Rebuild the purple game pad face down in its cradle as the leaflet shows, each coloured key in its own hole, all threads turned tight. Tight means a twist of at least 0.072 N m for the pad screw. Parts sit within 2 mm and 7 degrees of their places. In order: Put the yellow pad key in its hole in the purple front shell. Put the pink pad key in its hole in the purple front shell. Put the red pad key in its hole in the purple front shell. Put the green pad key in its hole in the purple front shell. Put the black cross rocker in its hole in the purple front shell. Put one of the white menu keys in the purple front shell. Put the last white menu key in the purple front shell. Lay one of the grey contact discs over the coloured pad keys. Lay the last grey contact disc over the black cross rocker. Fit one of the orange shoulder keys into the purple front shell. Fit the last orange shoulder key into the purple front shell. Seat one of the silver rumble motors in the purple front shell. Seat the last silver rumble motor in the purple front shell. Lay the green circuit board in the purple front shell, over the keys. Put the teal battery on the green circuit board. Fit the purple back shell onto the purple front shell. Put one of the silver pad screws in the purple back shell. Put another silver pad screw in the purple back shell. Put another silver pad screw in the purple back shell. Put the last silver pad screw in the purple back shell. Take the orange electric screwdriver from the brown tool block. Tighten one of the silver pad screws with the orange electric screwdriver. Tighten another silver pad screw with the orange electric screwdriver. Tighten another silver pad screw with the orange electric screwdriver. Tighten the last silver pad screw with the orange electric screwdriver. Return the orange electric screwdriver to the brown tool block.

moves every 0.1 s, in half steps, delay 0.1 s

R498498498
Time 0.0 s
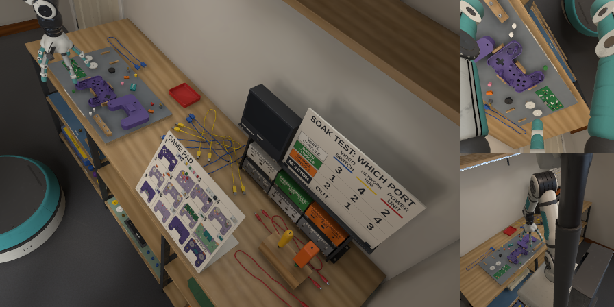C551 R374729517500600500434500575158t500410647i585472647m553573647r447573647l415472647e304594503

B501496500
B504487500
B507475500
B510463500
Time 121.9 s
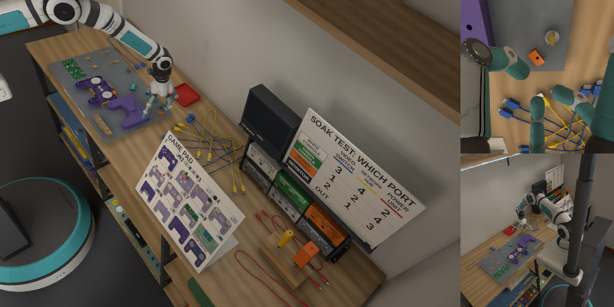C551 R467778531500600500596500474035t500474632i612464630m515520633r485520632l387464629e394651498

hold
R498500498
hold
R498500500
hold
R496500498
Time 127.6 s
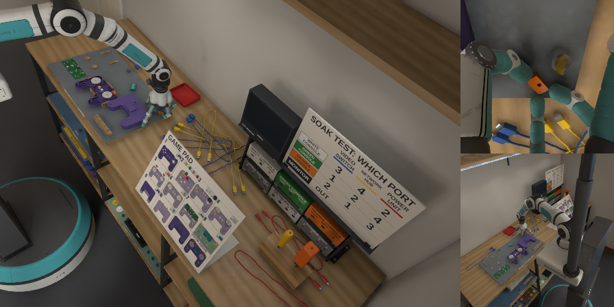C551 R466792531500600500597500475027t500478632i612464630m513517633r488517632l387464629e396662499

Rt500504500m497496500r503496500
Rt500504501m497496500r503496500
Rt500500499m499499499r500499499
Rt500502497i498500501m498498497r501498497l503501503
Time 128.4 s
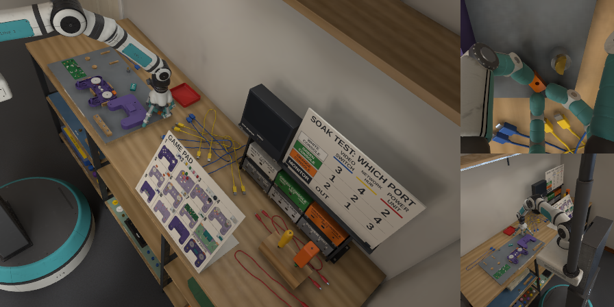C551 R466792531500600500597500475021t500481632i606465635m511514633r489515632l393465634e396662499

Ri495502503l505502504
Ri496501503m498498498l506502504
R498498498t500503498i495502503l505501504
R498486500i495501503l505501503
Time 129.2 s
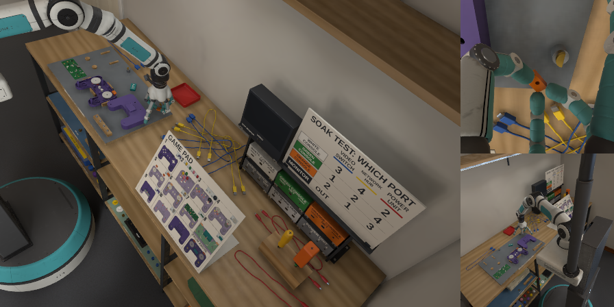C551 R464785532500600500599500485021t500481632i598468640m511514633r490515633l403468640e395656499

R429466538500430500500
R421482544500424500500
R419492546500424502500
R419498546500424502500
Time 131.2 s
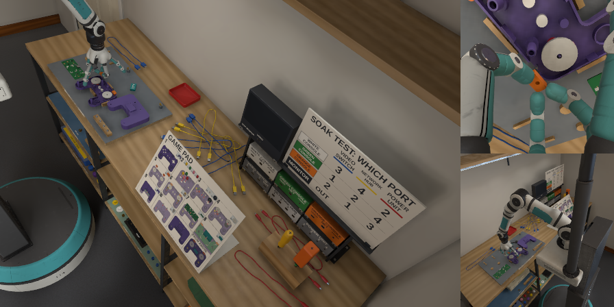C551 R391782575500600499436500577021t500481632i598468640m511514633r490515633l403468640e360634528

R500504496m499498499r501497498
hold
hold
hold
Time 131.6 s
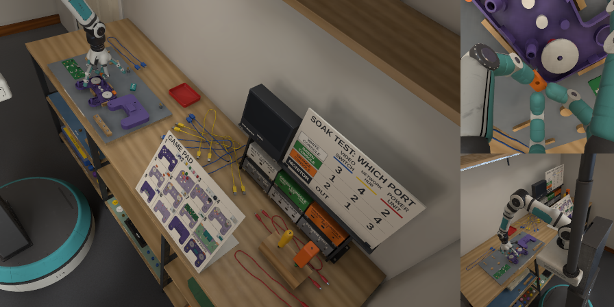C551 R391783574500600500436500577021t500481632i598468640m511514633r489514633l403468640e360634528

hold
hold
R502498496
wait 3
R500508498502502500500
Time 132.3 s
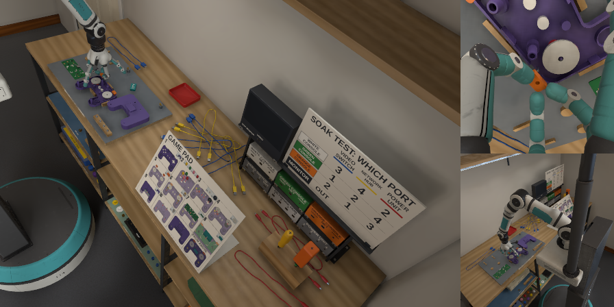C551 R392783574500600500436500577021t500481632i598468640m511514633r489514633l403468640e361634528

R500516496
R502518496
R500514498
R500508500
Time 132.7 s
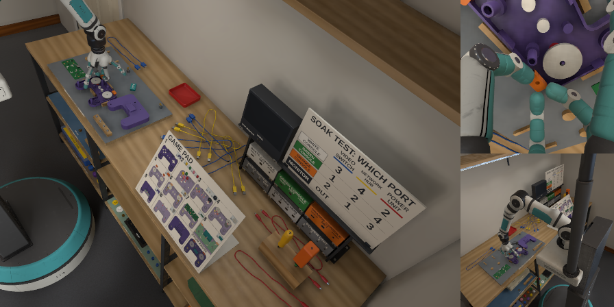C551 R392786574500600500437500578021t500481632i598468640m511514633r489514633l403468640e361637529

R500500502
R498498500
R496500498
R496500496
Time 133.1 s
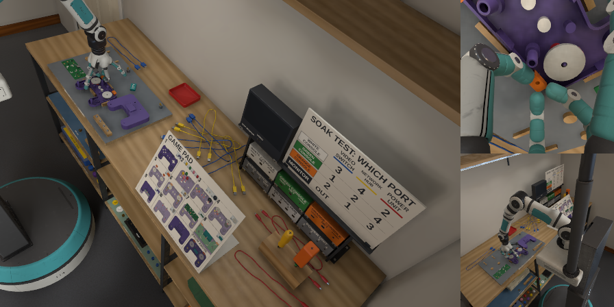C551 R392787575500600500437500578021t500481632i598468640m511514633r489514633l403468640e361638530

R498498494
R502498494
R504498496
R504500500
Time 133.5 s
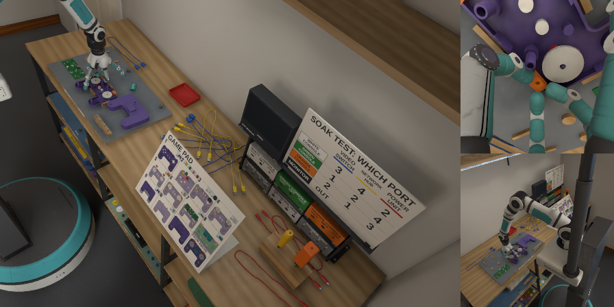C551 R391787574500600500437500578021t500481632i598468640m511514633r489514633l403468640e362638529

hold
R498498498
R496498498
hold
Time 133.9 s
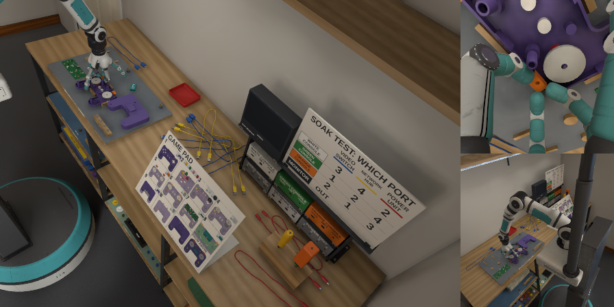C551 R392788574500600500437500578021t500481632i598468640m511514633r489514633l403468640e362638530

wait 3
Rt500502499m499499499r501499499
Rt500499500m500499500r500499500
Rm500501500r500501500
Rm501501500r499501500
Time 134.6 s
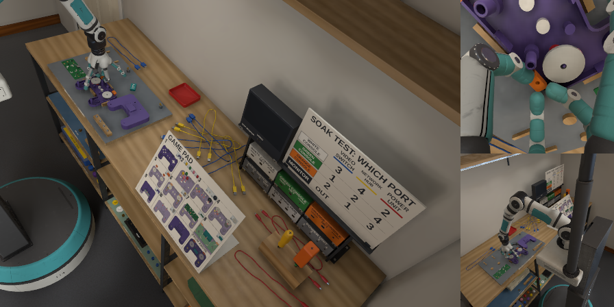C551 R391788575500600500437500578021t500480632i598468640m511514633r489514633l403468640e362638530

Rt500498500i503499498m502503500r498503500l497499498
Rt500495500i509497494m504505500r497505500l491497494
Rt500497500i510497493m503505500l489496492
Rt500498500i510497493m502503500l489497492
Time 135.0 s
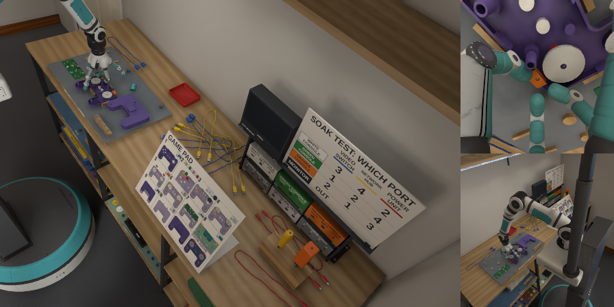C551 R391788575500600500437500578030t500476632i605466636m514518633r487518633l395466636e362638530

Ri507498494l493498494
Ri505499496l495499496
Ri503499497
hold
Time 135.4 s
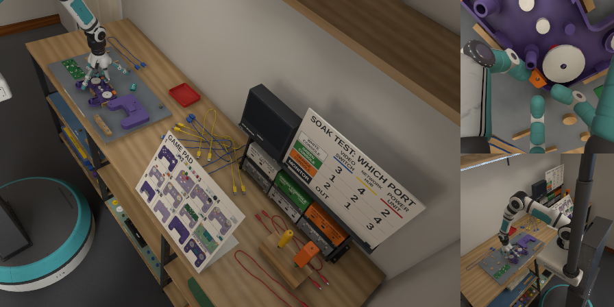C551 R391788575500600500437500578032t500476632i613463629m514519633r486520633l387464629e362638530

hold
R500486496i503499498
R502474500500504500500t500502500i503499497m498498500r501498500
R518468512500516500500t500501499m499499499r500499499
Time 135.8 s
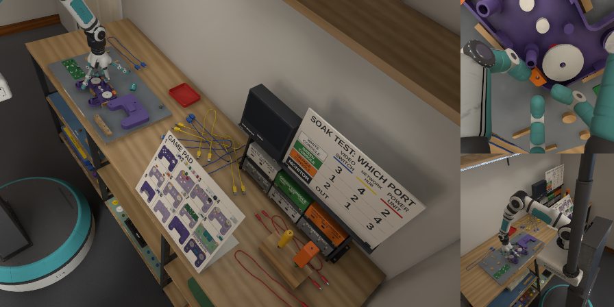C551 R392786574500600500437500578032t500476632i611464631m514519633r486520633l387464629e361637529

R533470529500530500500t500503498i497501502m498498498r502497498l503501502
R551480545500548500500t500502500i500501500m499498500r501498500l500499500
R562490556500564500500t500501500i500500501m499499500r501499500l501500500
R568496560500568500500t500501500i497501503m499498500r501499500l504501504
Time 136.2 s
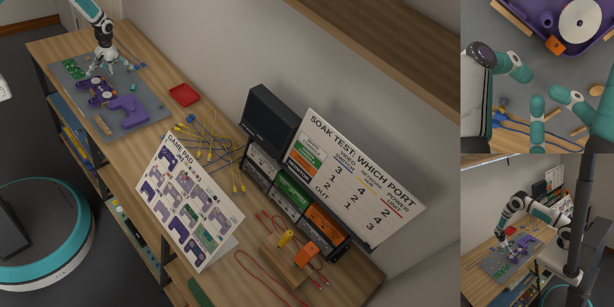C551 R400781583500600500463500593027t500479632i611464630m513517632r487517632l388463630e363638529

R566498558500564500500t500499501i501500499m500501500r500501500l500501500
R555500548500556500500t500501500i499500500m499499499r501499499l498500498
R543500537502546498500t500500501i504499496m500500501r500500501l496499496
R531500527502532498500t500501500m499499500r500499500
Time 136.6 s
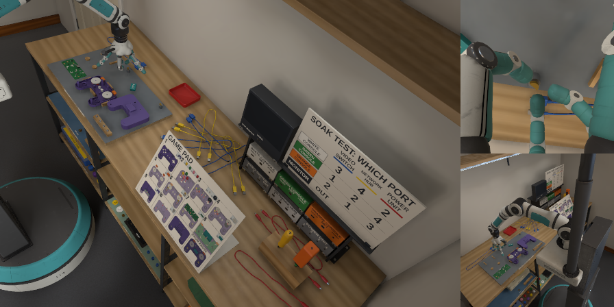C551 R414781595499600499508501600026t500479632i608465633m512517632r488517632l391465633e367652532

R520500517502520500500t500502499i502499499m499498499r501498499l499499499
R510500506502510500500t500500501i506498494m500501500r500500501l496498496
Rt500500501i504499496m501501501r500500501l496499496
Ri503499497m501501501
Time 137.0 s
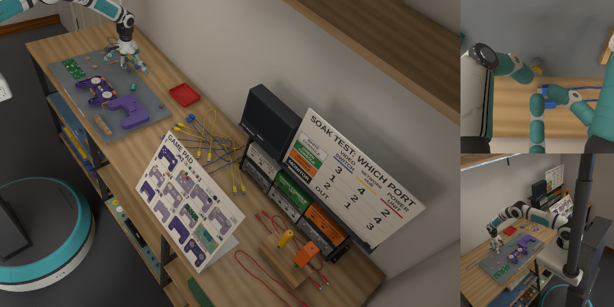C551 R418782599500600500522500598025t500480633i612464630m512516632r488516633l390464632e368658532

Rl496499496
R500500498l498499498
R500512498
R498524496l497499497
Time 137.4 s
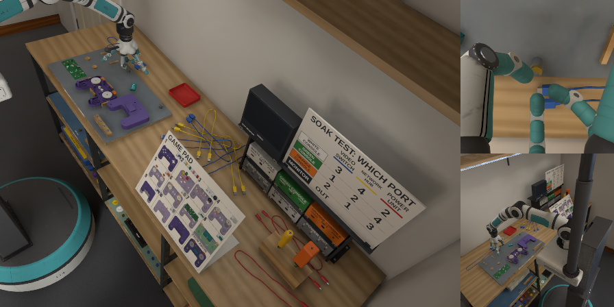C551 R418783599500600500522500598025t500480633i613464629m512516633r488516633l390464632e369659532

R498532496
R498536496
R500528498
R500518496
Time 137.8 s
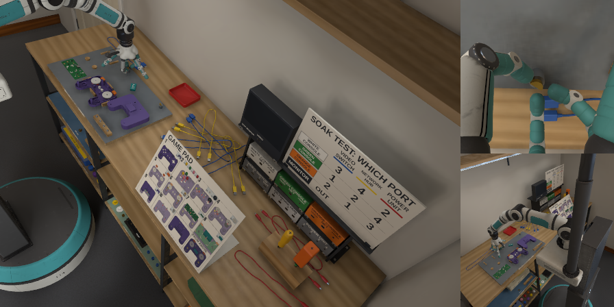C551 R417790598500600500522500598025t500480633i613464629m512516633r488516633l390464632e369664533

R500506498
hold
hold
Rt500502500m499499500r501498500
Rt500505500m497496500r503496500
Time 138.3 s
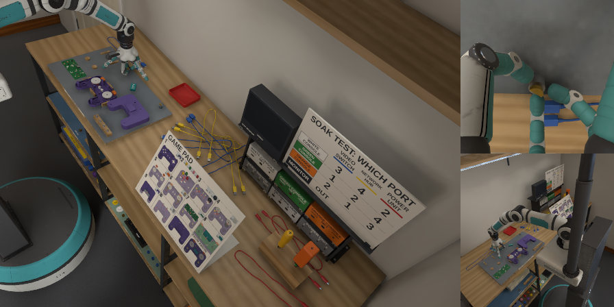C551 R417791599500600500522500598025t500480633i613464629m512516633r488516633l390464632e369666533

Rt500505500r503496500
Rt500505500m497496500r503496500
Rt500505500m497496500r503495500
Rt500501499m499499499r501499499
Rt500502497i496501503m499498497r501498497l500500499
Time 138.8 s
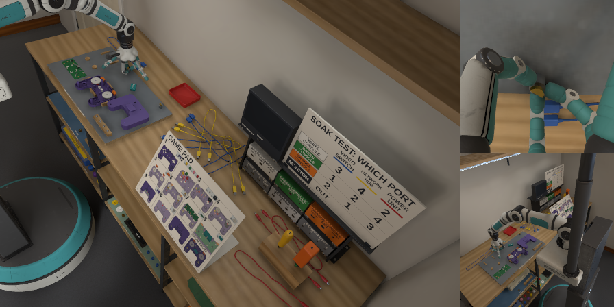C551 R418791599500600501522500598015t500485634i613464629m509513634r491512634l390464632e369666533

Ri495502505l501500501
Ri495502505m499499498l502501502
Rt500502499i495502504r501499499l501500501
Ri497501502
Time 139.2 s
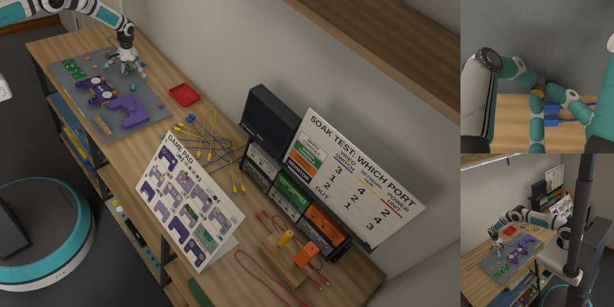C551 R417791599500600500522500598015t500485632i607465634m509513632r491512632l392465634e369666533

R500496496
R500484496i496501502l501500501
R498470494500504500500
R494458486500522500500
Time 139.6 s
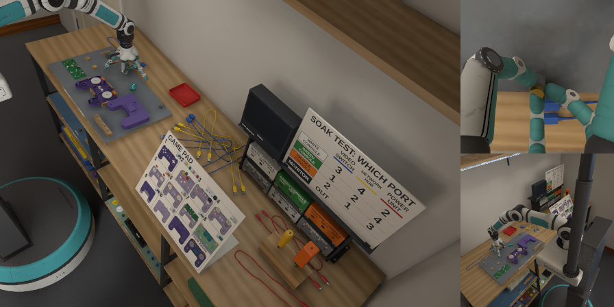C551 R417789598500600500522500598015t500485633i604467636m509513632r491512632l393465634e369665533

R491452474498542500500
R485456458498558500500
R478468443500570500500
R474480435500576500500
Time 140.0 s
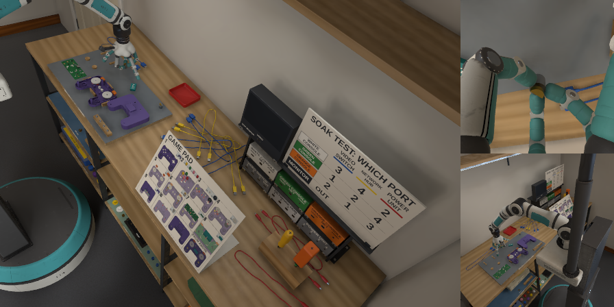C551 R415781591500600500555500583015t500485633i601467638m509513632r491512632l393465634e368652531

R474488431500576500500
R474494431500576500500
R474498431500576500500
R474498431500576502500
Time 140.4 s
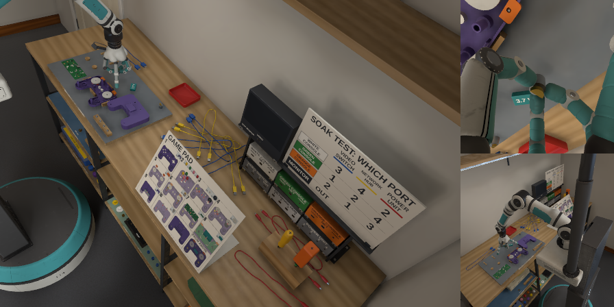C551 R408779575501600500595499531015t500485633i601467638m509513632r491512632l393465634e367637525

R474498431500576502500
R474498429498576500500
R474498429498576500500
R474498431500576500500
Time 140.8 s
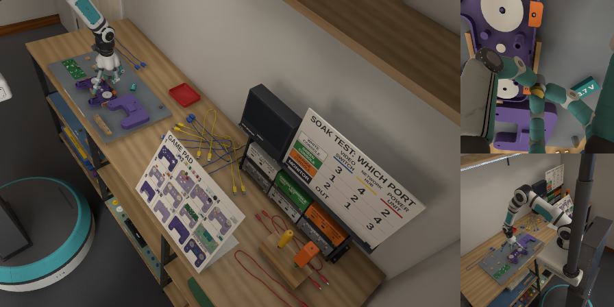C551 R403779561500600500598500480015t500485633i601467638m509513632r491512632l393465634e367631521

R474500431500576500500
R474502431500574500500
R476502433500572500500
R478504441500564500500
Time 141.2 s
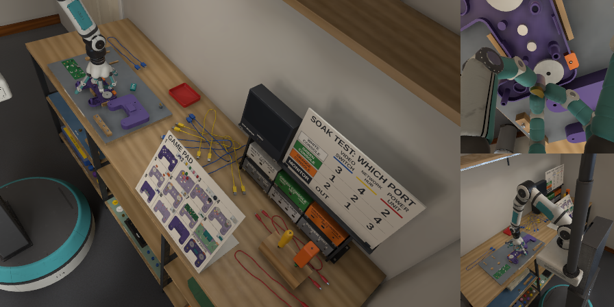C551 R397779545500600500566500425015t500485633i601467638m509513632r491512632l393465634e367624515

R481506451498554500500
R487506466498540500500
R491506476500526500500
R496508486500512500500
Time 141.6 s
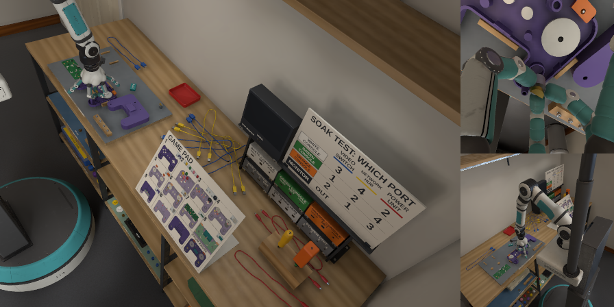C551 R393781537500600500538500408015t500485633i601467638m509513632r491512632l393465634e368623513

R498508494500504500500
R500504498
R500502498
hold
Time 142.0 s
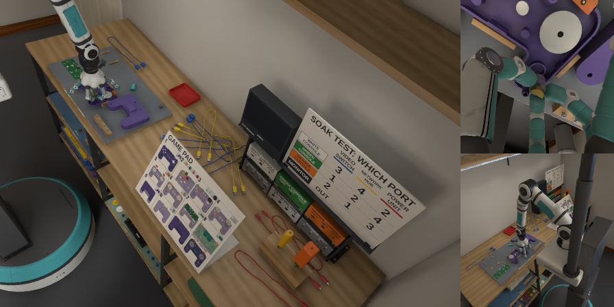C551 R393783537500600499536499407015t500485633i601467638m509513632r491512632l393465634e369624513

hold
hold
R500508498502490500500
R502518496502480500500
R502520496500486500500
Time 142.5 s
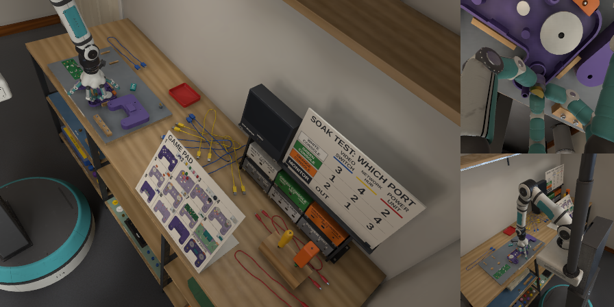C551 R393784536500600500541500409015t500485633i601467638m509513632r491512632l393465634e370626514

R500516498
R498508500t500502498i500500501m500499500
R500502502
R498500500
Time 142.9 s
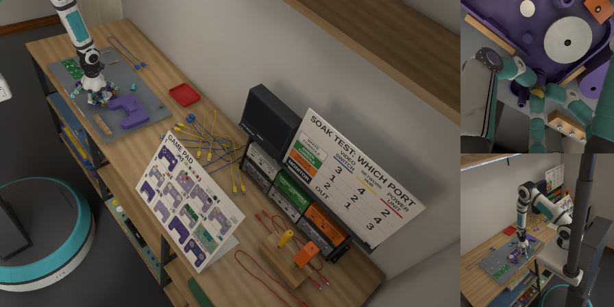C551 R394787537500600500545500411015t500485632i602467638m510513632r491512632l393465634e371628515

hold
R498498496
hold
R500500496
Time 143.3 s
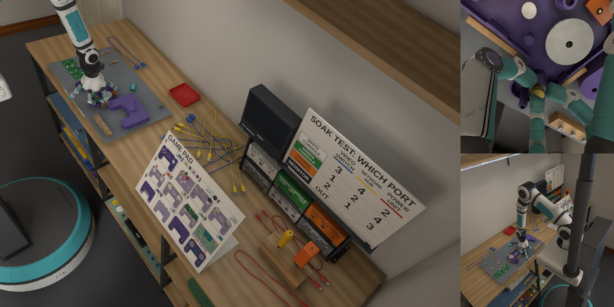C551 R393788537500600500545500411015t500485632i602467638m510513633r491512632l393465634e371628515

hold
R500500498
R500500498m499499499r501499499
R500500498t500501500m499500500r501500500
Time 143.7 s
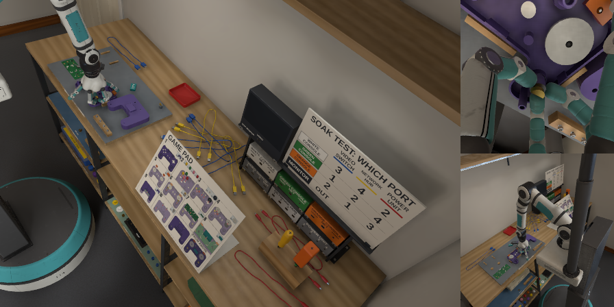C551 R393788537500600500545500411015t500485632i602467638m510513633r491513632l393465634e371628515

Rt500499500m500501500r499500500
Rm501501500r499501500
R500498498t500499500
Rt500499500m501501500r499501500
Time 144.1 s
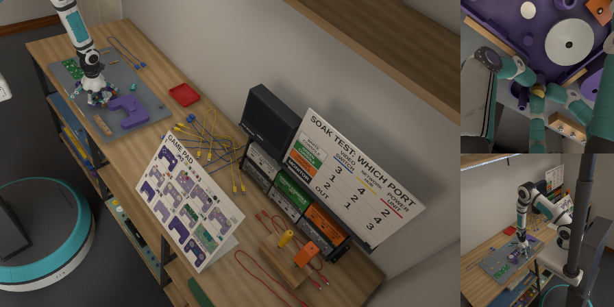C551 R393788537500600500545500411018t500484632i602467638m510514633r490514633l393465634e371628515

Rt500498500m501501500r499502500
Ri501500499l499500499
Rt500498500i506498495l497499497
Ri509497493l495499496
Ri509497493l495499496
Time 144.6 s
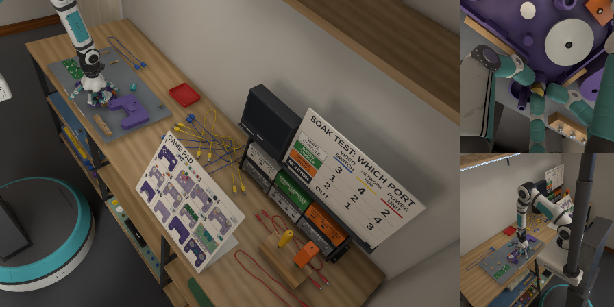C551 R394788537500600500545500411021t500482632i604466636m511515633r489515633l392465633e371628515

Ri506498495
Rl498499498
R500496498
R500486498i502499498
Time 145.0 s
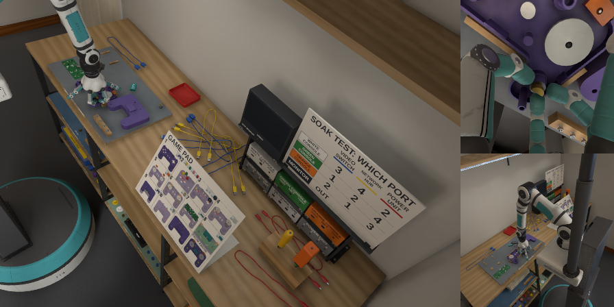C551 R394788537500600500545500411022t500481632i611464631m511515633r489515633l388464630e371628515

R504474498t500498500m501502500r499501500
R524470499500506500500
R550472499500516500500i501500499
R576480502500528500500
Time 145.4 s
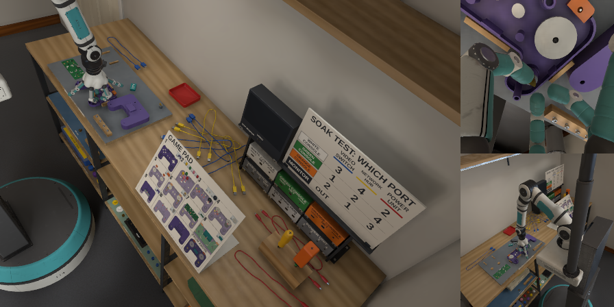C551 R397783537500600500542500409025t500480632i613463629m512516633r488516633l388463630e370625513

R594490505500536500500
R598496505500540500500
R598498505500540500500
R598498505500540500500
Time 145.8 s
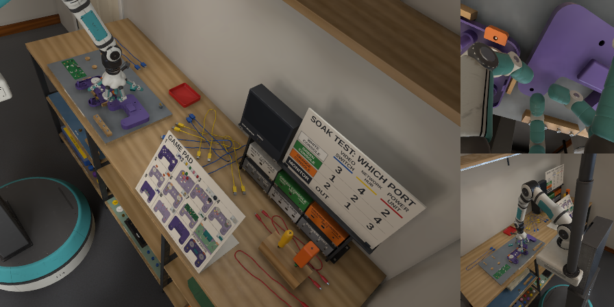C551 R421781538499600500511500401025t500479632i613464629m512517633r488516633l388463630e379631508

R596498503500540498500
R596498503500540498500
R596498505500540498500
R596498505500540498500
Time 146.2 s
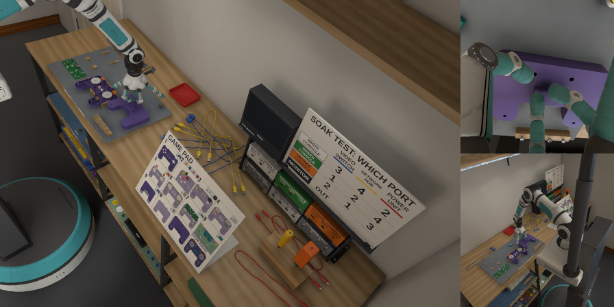C551 R443781540499600500480499402025t500479632i613464629m512517633r488516633l388463630e386641505

R592498505502538498500
R578498502502532498500
R564500502500526498500
R546500501500520500500
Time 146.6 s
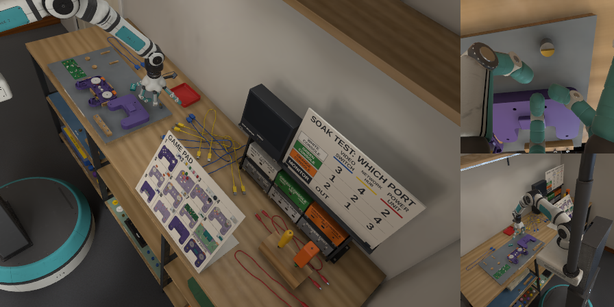C551 R461781541500600500455500410025t500479632i613464629m512517633r488516633l388463630e392653503

R530498501500512500500
R514498500500506498500
hold
hold
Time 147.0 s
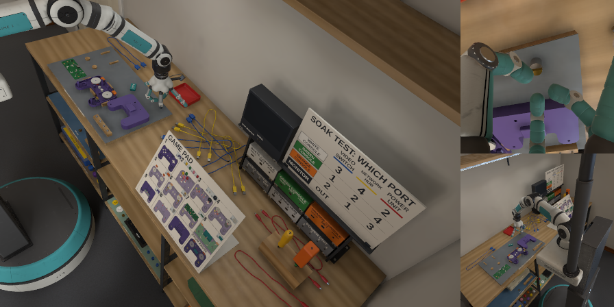C551 R465782541500600500450500413025t500479632i613464629m512517633r488516633l388463630e393657503

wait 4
R498498500
hold
hold
hold
R500498498500486500500
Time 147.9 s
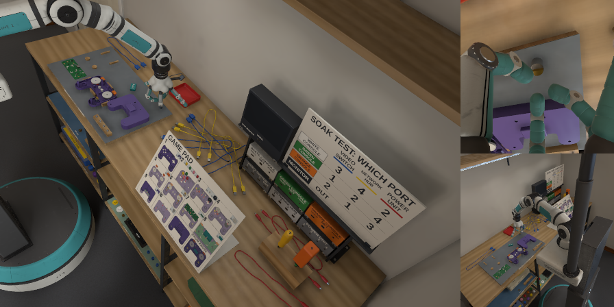C551 R465782541500600500450500413025t500479632i613464629m512517633r488516633l388463630e393657503

R500498498500470500500
R498498498500456500500
R498498498500442500500
R498498500502432500500
